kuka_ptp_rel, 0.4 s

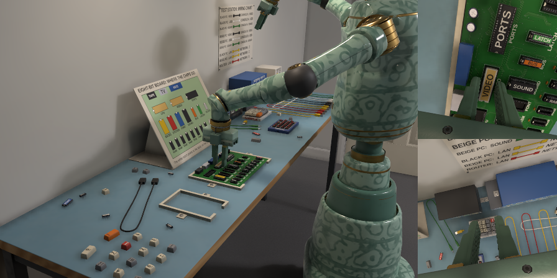R joints 138 66 -109 110 -125 108 -158, 488 -370 415, 40 -12 -91, -27 -96 1, 22. L joints 71 45 -88 75 100 -82 -51, 524 329 23, 1 0 -100, -96 26 -1, 22. Torso joints 343. Base. Camera 274 1586 574, 21 -92 -34, -97 -22 0

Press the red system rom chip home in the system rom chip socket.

R: PTP_REL {A1 -0.10, A2 -0.08, A3 -0.01, A4 -0.04, A5 0.01, A6 -0.09, A7 0.08}
R: GRIP(21.4)
L: PTP_REL {A1 0.95, A2 0.63, A3 0.16, A4 1.26, A5 0.87, A6 -1.43, A7 0.94}
